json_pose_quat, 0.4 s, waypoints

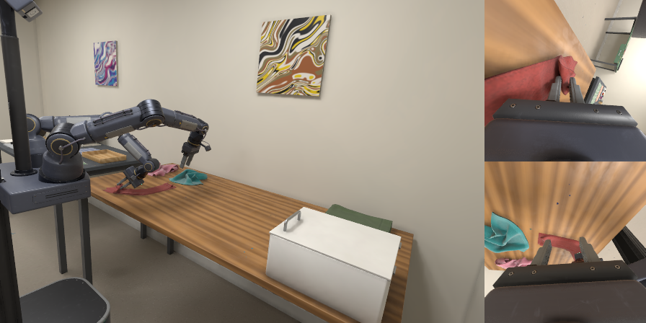R 576 -313 191, -12 32 -94, -94 -34 0, 56. L 385 -10 36, -40 69 -60, -30 52 80, 16. Base. Camera -351 -1351 550, 79 57 -23, 60 -80 8
{"right": {"position": [0.576, -0.313, 0.191], "rotation": [0.099, -0.807, 0.564, 0.144], "gripper": 0.056}, "left": {"position": [0.385, -0.010, 0.036], "rotation": [0.116, 0.231, -0.865, -0.430], "gripper": 0.016}, "base": [0.000, 0.000, 0.000]}

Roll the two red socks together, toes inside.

{"left": {"position": [0.393, -0.023, 0.048], "rotation": [0.108, 0.235, -0.878, -0.402], "gripper": 0.019}}
